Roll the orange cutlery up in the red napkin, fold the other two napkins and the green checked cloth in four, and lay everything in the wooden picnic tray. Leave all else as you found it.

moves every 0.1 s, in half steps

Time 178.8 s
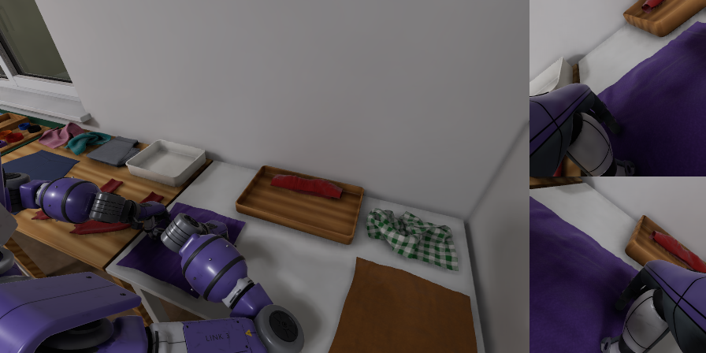C536 R454663380501600502542498591026t515519624i515576625m506544575r490540566e495630303 L409663400501600502459502409026t515481624i515424625m506456574r490460566e323611390

R500506500 L500506500
hold
hold
Rt500504500i500495500 Lt500494500i500505500
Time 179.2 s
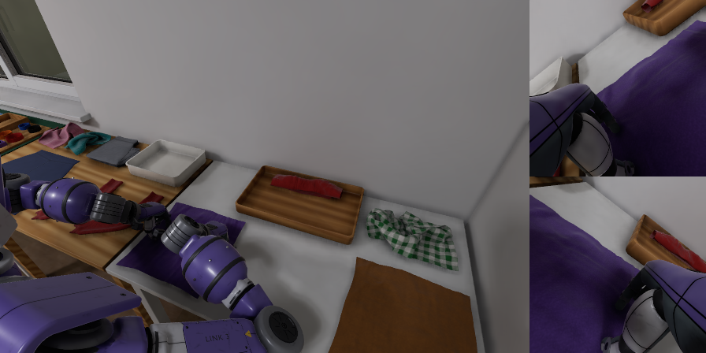C536 R454663380501600502542498591026t515519624i515576625m506544575r490540566e495630303 L409663400501600502459502409026t515481624i515424625m506456574r490460566e323611390

hold
Rt500504500i500495500 Li499505500
R501502502t500504500i500495500 Lt500495500i499505500
Rt500504500i500495500 Li500505500
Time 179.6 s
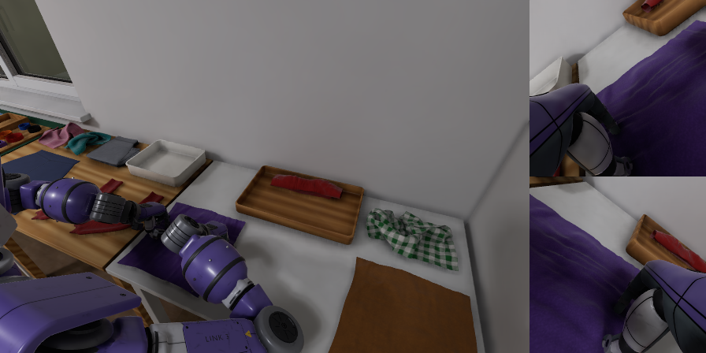C536 R454663380501600502542498591018t515523624i516569626m506544575r490540566e495630303 L409663400501600502459502409017t515476624i515431626m506456574r490460566e323611390

Rt500504500i500495500 Lt500496500i500506500
Rt500504500i500495500 Lt500495500i500506500
Rt500504500i500495500 Lt500495500i500506500
Rt500504500i500494500 Lt501495500i501506500
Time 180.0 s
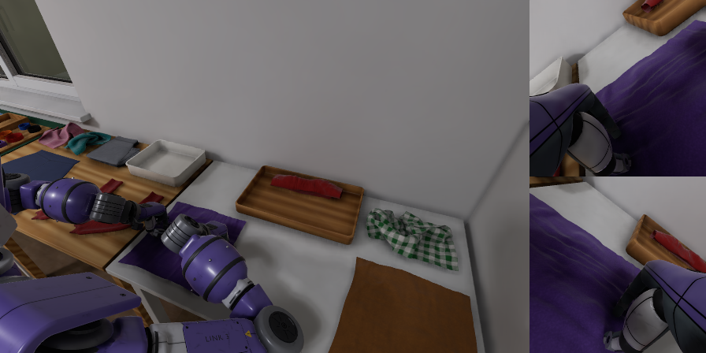C536 R454663380501600502542498591012t515526624i516563626m506544575r490540566e495630303 L409663400501600502459502409010t515472625i515438626m506456574r490460566e323611390

Rt500505500i500494500 Lt501495500i501506500
Rt500505500i500494500 Lt501494500i501506500
Rt500505500i501494500 Lt500494500i500506500
Rt500505500i501494500 Lt500494500i501506500
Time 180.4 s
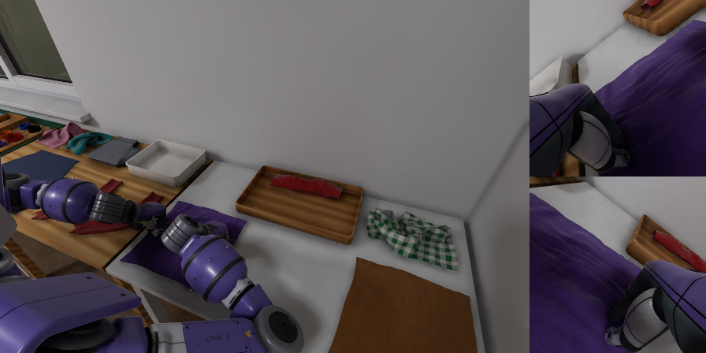C536 R454663380501600502542498591003t515532624i516555626m506544575r490540566e495630303 L409663400501600502459502409001t515467625i516445626m506456574r490460566e323611390

Rt500505500i501494499 Lt500493500i501507499
Rt500505500i501493498 Lt500493499i501507498
Rt500505500 Lt500492499
Rt500506500 Lt500492499
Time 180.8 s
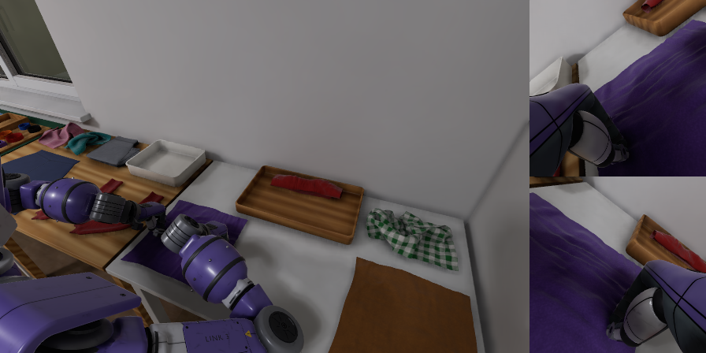C536 R454663380501600502542498591000t515536625i517549625m506544575r490540566e495630303 L409663400501600502459502409000t515463625i517452625m506456574r490460566e323611390

Rt500506500 Lt500491499
Rt500507500 Lt500491499
Rt500509499 Lt501491497i501505498
Rt500509499 Lt501483494i502514495m500500498r500500498
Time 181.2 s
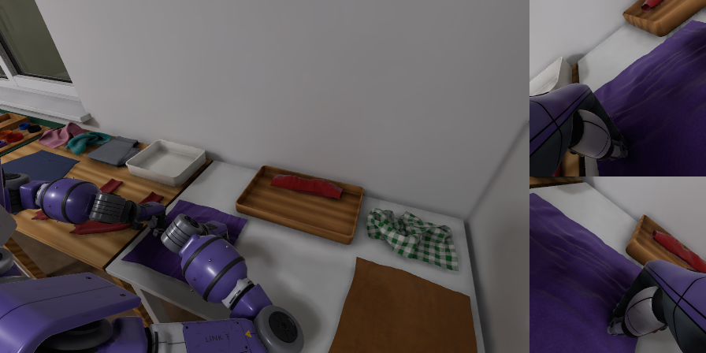C536 R454663380501600502542498591000t515540626i517551625m506544575r490540566e495630303 L409663400501600502459502409000t515462626i518452625m506456574r490460566e323611390

Rt501509497i501496499m500500499 Lt502474490i504521490m500500497r500500497
Rt502518494i503485495m500500497r500500498 Lt503471489i503522488m500500497r500500497
Rt503525490i504477490r500500497 Li501522489m501500497r500500497
Rt502526489i502475488m500500497r500500497 Lm501500497r500500497
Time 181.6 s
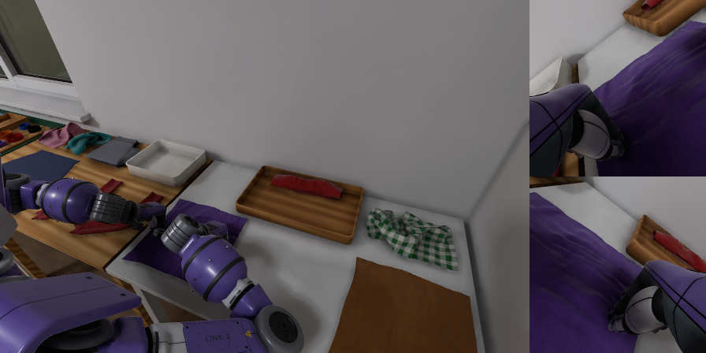C536 R454663380501600502542498591000t514543625i519551626m506544572r490541564e495630303 L409663400501600502459502409000t512459625i517452625m506456570r490460562e323611390

Rt503525490m500500497r500500497 L498504501t505474490m500500497r500500497
Rt504525490m500500497r500500497 Lm500500497r500500497
Rm500500497r500500497 Lm500500497r500499497
Rm500500497r500500497 Lm500500497
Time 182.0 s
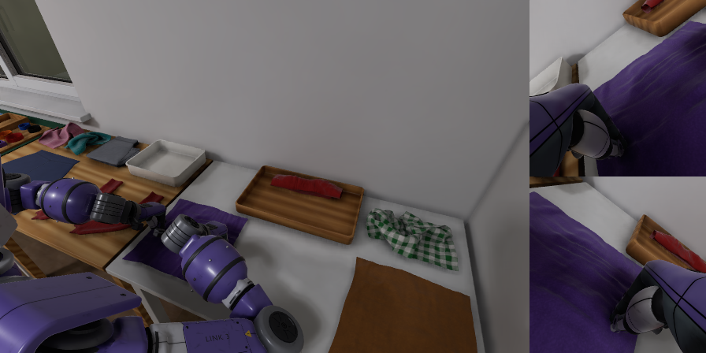C536 R454663380501600502542498591000t512544625i518551625m506544568r490541560e495630303 L409663400501600502459502409000t511459625i517452625m507456566r490459558e323611390

Rm500500497r500501497 Lm500500497r500499498
Rm500500497 Lm500499498r500499499
Rm500500497r500501498 Lm500499498r500499499
Rr500501498 Lr500499499
Rm500501498r500501499 Lr500499499
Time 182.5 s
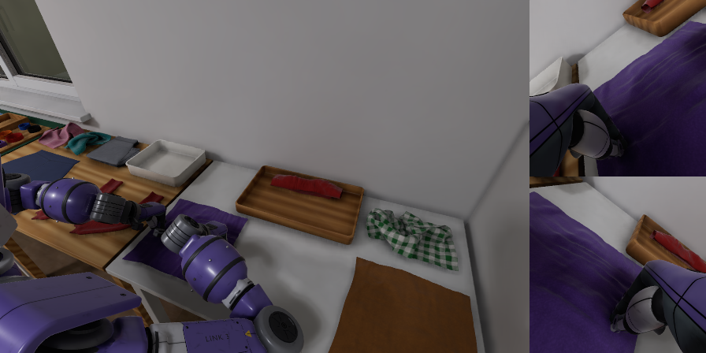C536 R454663380501600502542498591000t512544625i518551625m506545564r490542556e495630303 L409663400501600502459502409000t511459625i517452624m506455562r490457556e323611390

Rr500501499
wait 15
Rt505523491i503478490 L498502501t506476491i504520490
R501498502t504508496i501492496m500500502r500499503 L499500503t505490496i501506497m500501504r500501503
R503494503t503485500i498514501m500499507r500499506 L500496504498500501500t504512499i499484501m500501508r500501506
R502490504498500501500t503474500i498525501m500498509r500498509 L502492504t504524499i498474501m500500508r500502509
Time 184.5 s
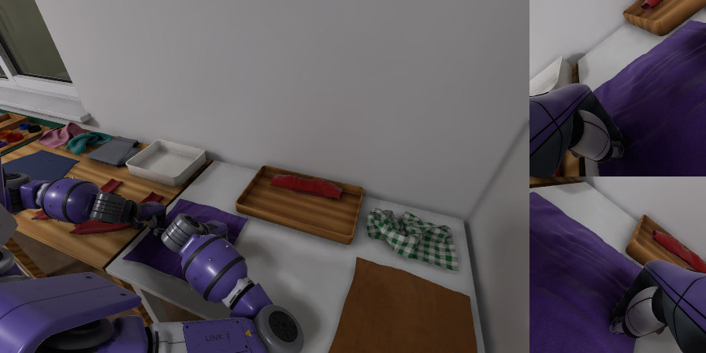C536 R454663380501600502542498591000t512542625i518551625m506545564r490542557e495630303 L409663400501600502459502409000t512459625i517450625m506456565r490458557e323611390

R502488506t502477500i498525500m500499508r500498507 L502488504498500501500t502523500i498474501m500500506r500502507
R502490506498500501500t501485499m500499504 L502488506i499484500m500500502
R502494506t500494499m500500502r500500502 L503494507498500501500t500506500m500500502
R502496506 L505498507m500500502r500500501
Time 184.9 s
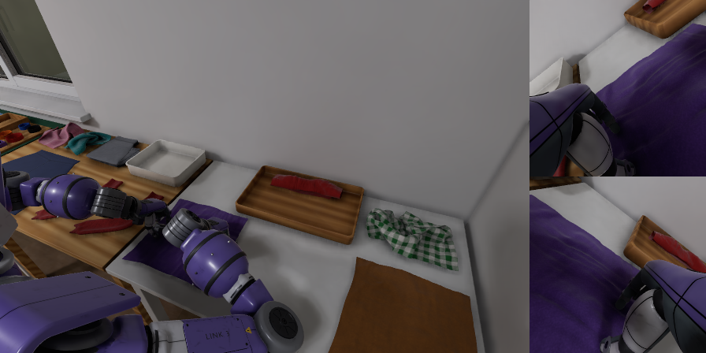C536 R455661382500600500542500591027t515518624i515577625m506543574r490540566e495629305 L409661402500600500459500409028t515483625i515423626m506456572r490460566e323610391

R503498507 L505498507
R503500507 L503500507
R503500507 L503500507
R503500507 L503500507
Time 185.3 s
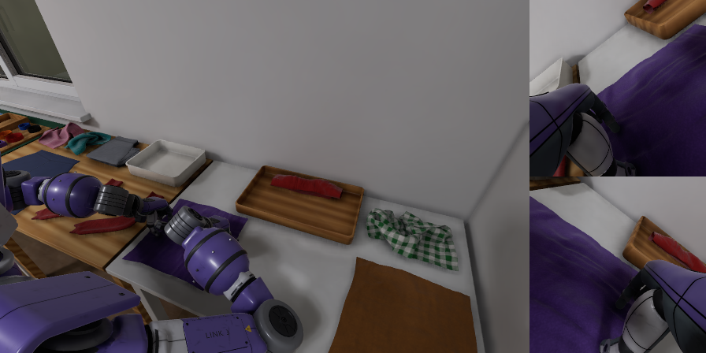C536 R456661383500600500542500591029t515516624i515577625m506543574r490540566e495629305 L410661403500600500459500409029t515484625i515423626m506456574r490460566e324610391

R503500507 L503500507
R503500507 L503500507
L502500506
R502500504 L502500504
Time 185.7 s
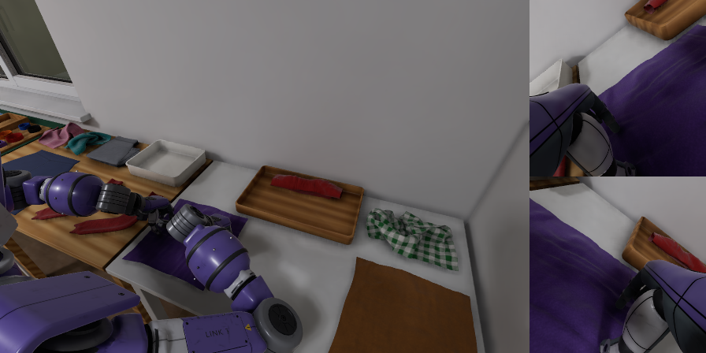C536 R456661384500600500542500591029t515516624i515578625m506543574r490540566e495629306 L411661404500600500459500409029t515484625i515423626m506456574r490460566e325610391

hold
hold
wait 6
R500502500 L500502500
R500504500 L500504500
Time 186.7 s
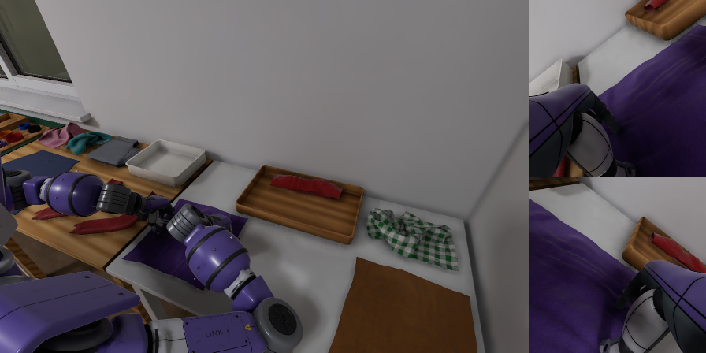C536 R456661385500600500542500591029t515516624i515578625m506543574r490540566e495629306 L411661405500600500459500409029t515484625i515423626m506456574r490460566e325610391

R500508500 L500508500
R500510500 L500512500
R500512500 L500512500
R500512500 L500510500
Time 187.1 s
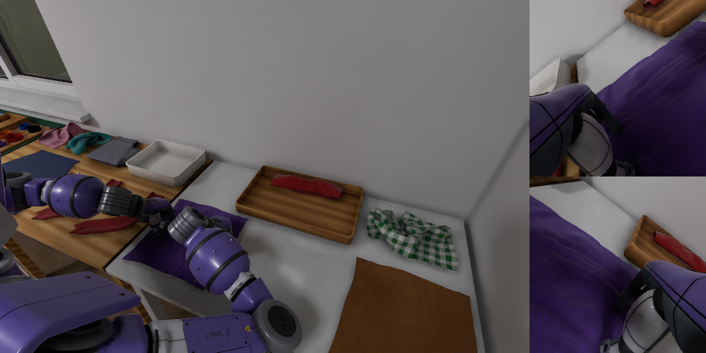C536 R456663385500600500542500591029t515516624i515578625m506543574r490540566e494630305 L411663405500600500459500409029t515484625i515423626m506456574r490460566e325611391

R500510500 L500508500
R500506500 L500508500
hold
R500506500
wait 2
Rt500505500i500495500 Lt501494500i500505500
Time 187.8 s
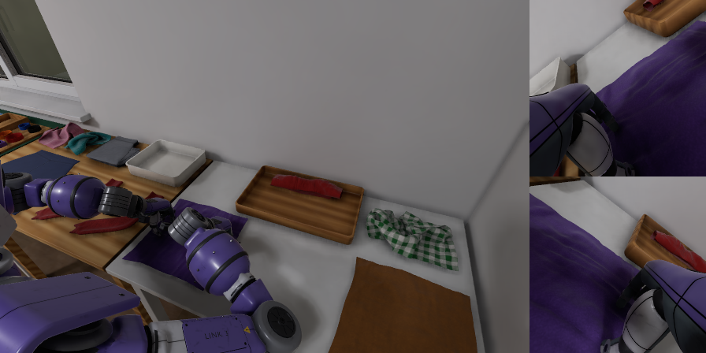C536 R456664385500600500542500591029t515516624i515578625m506543574r490540566e494630305 L411663405500600500459500409029t514484625i515423625m506456574r490460566e325611391

Ri500490500
Li500505500
Rt500504500i500495500 Lt500494500i500505500
Rt500504500i500496500 Lt500494500i500505500
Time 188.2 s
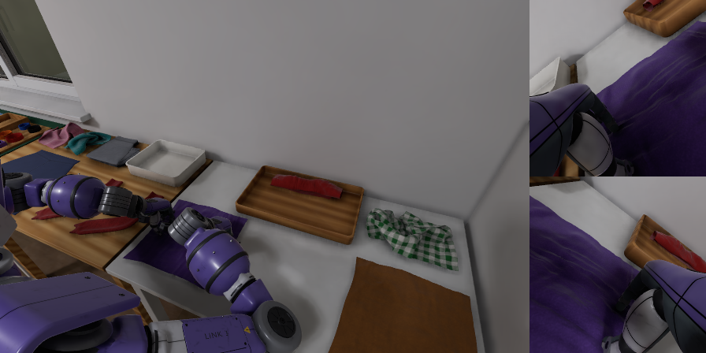C536 R456664385500600501542499591021t515520624i515571626m506543574r490540566e494630305 L411663405500600500459500409023t515480625i515428626m507456574r490460566e325611391

Li500505500
Rt500504500 Lt501495499i501504499
Rt500504500 Lt502486497i502512497m500500498r500500498
Rt501507499i501490498m500500499r500500499 Lt502479495i503519495m500500497r500500497
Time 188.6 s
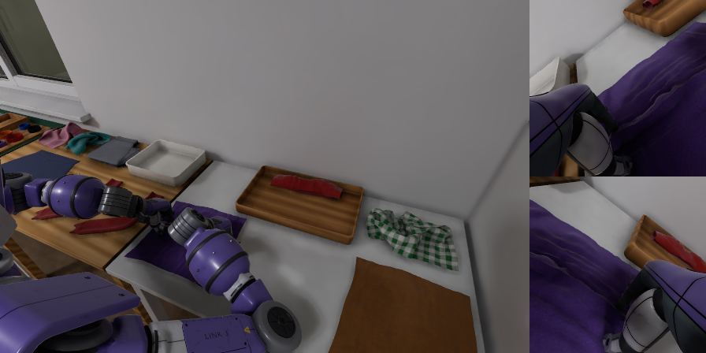C536 R456664385500600501542499591017t515524624i515569626m506543574r490540566e494630305 L411664405500600500459500409010t515472623i516438624m507456573r490460565e325611391

Rt501515496i502482495m500500497r500500497 Lt502479494i502518494m500500497r500500497
Rt502520494i503478493m500500497 Li501511496m500500497r500500497
Rt501514496i502487496m500500497r500500497 Lt500496499i500503500m500500497r500500497
Rt500502500i500499500m500500497r500500497 Lt500500501i500499502m500500497r500500497
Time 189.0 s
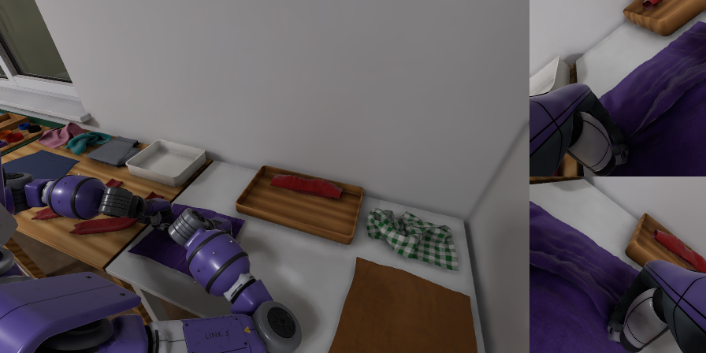C536 R456664385500600500542500591000t516539620i517551621m506543570r490541563e494630305 L411664405500600500459500409000t516462621i517446622m507456569r490460561e325611391

Rt499487504i498517505m500500502r500500503 Lt500502502i500498502m500500497r500500497
Rt499486504m500500502 Lt500503502i499497502m500500497r500499497
Rt499485503i498514503m500500502 Lr500499499
Rt499488503i498511502m500500502 Lt500503501i499497501m499500500r500499500
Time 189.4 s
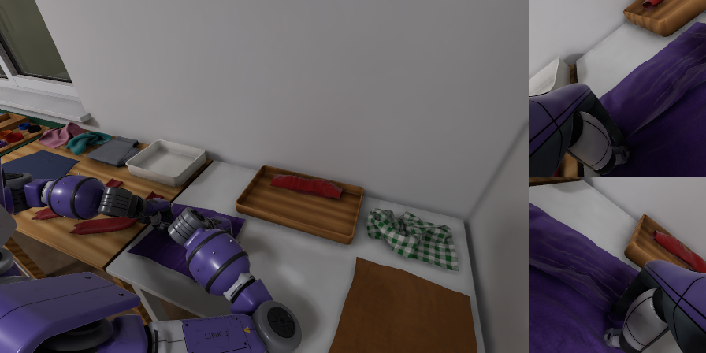C536 R456664385500600501542499591011t515528624i516565625m506543572r490540566e494630305 L411664405500600500459500409000t516463623i516445624m507456566r490459558e325611391

R500500500t499490502i498508501 L501500502m500500502r500500502
R500502500i499506501m500501502 Lm500501503r500500503
Rt500495500i500499500
Rt500498500i500497500 Lm500500502
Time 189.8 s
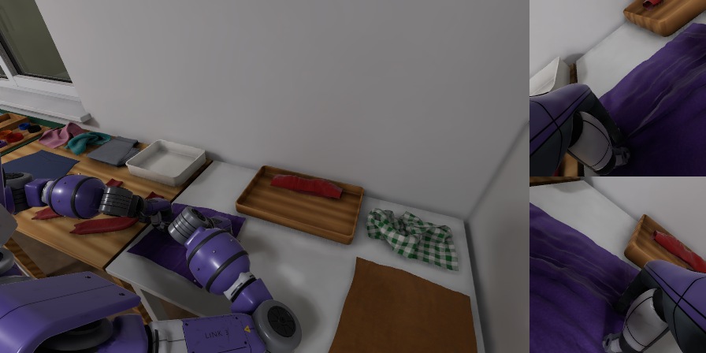C536 R456663385500600500542500591021t514521625i515570626m506544574r490541566e494630305 L411664405500600500459500409000t516465623i516443624m507457569r490459561e325611391

Rt501499500 L500502500r500500501
Rt501500500i501497499 Li500499501
Rt501501500i501495499 Lm500500501
R500504500t501507500i501493500 Lt500495499i501504499
R500506500i500496500 Lt501488496i502511496m500500499r500500499
